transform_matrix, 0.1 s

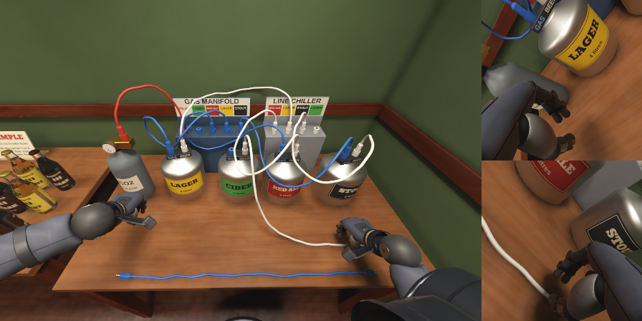R 297 -449 58, 1 -17 -99, 99 -13 3, 23, tips 15 28 124, 24 66 125, 7 65 125, -10 40 66, -21 39 60. L 522 219 150, 14 21 -97, -96 28 -8, 23, tips 15 -28 124, 24 -66 125, 7 -66 125, -10 -40 66, -21 -39 60. Base. Camera 130 -22 683, 71 -20 -68, -27 -96 0
right matrix: 0.135 0.991 0.010 0.297 0.977 -0.132 -0.165 -0.449 -0.163 0.032 -0.986 0.058; gripper: 0.023; thumb: 0.015 0.028 0.124; index: 0.024 0.066 0.125; middle: 0.007 0.065 0.125; ring: -0.010 0.040 0.066; little: -0.021 0.039 0.060
left matrix: -0.251 -0.958 0.142 0.522 -0.939 0.276 0.206 0.219 -0.236 -0.081 -0.968 0.150; gripper: 0.023; thumb: 0.015 -0.028 0.124; index: 0.024 -0.066 0.125; middle: 0.007 -0.066 0.125; ring: -0.010 -0.040 0.066; little: -0.021 -0.039 0.060
base: 0.000 0.000 0.000

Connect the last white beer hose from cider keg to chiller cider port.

right matrix: 0.148 0.989 0.030 0.284 0.967 -0.138 -0.216 -0.481 -0.209 0.061 -0.976 0.070
left matrix: -0.251 -0.958 0.142 0.522 -0.939 0.277 0.206 0.219 -0.237 -0.081 -0.968 0.150; thumb: 0.015 -0.027 0.124; index: 0.023 -0.066 0.125
